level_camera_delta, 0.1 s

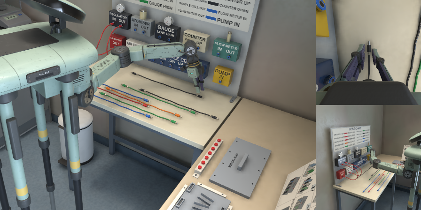R 301 929 1628, 32 95 -3, -50 14 -86, 20. Base. Camera 984, 4 54 84, 100 -8 0

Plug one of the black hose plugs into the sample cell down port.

R503517501500500500500 B500500500
